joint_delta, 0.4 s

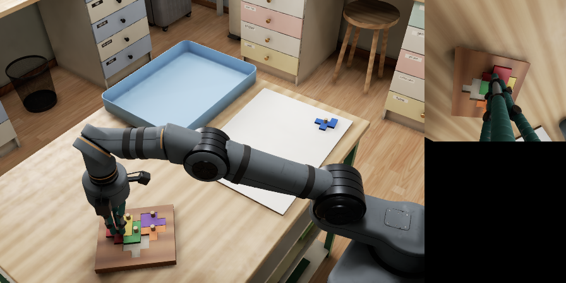R joints -15 -16 63 33 -30 98 -99, 657 309 44, 4 2 -100, 98 18 4, 10. Torso joints 652. Camera 24 652 957, 48 -55 -68, -78 -62 -5

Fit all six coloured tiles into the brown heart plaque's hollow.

R511486500513508483510493
